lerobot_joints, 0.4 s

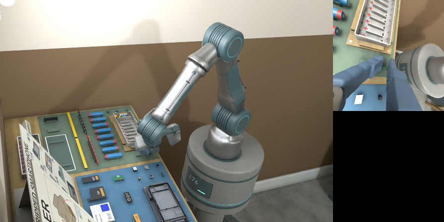R joints 2 19 119 -24 72 -54, 368 -109 26, -45 -37 -81, -84 47 26, 14. Torso joints 36. Base. Camera 1198 658 958, -63 -55 -55, -71 69 13
{"j1.pos": 2.2, "j2.pos": 18.7, "j3.pos": 119.4, "j4.pos": -24.0, "j5.pos": 71.6, "j6.pos": -53.6, "grip.pos": 15, "t1.pos": 36.1, "forward.pos": 0.0, "left.pos": 0.0, "turn_left.pos": 0.0}

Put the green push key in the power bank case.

{"j1.pos": 3.7, "j2.pos": 16.7, "j3.pos": 115.7, "j4.pos": -21.5, "j5.pos": 77.9, "j6.pos": -53.6, "grip.pos": 13, "t1.pos": 36.2, "forward.pos": 0.0, "left.pos": 0.0, "turn_left.pos": 0.0}
